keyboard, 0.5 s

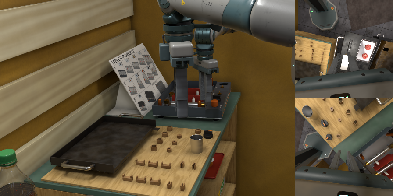R 207 533 1591, 0 100 0, -39 0 92, 26. L 61 329 908, 0 100 -1, 3 -1 -100, 28. Base. Camera 1528, -2 31 95, 100 6 0

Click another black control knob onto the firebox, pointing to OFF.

R> a42 f28 s115 q31 L> s1
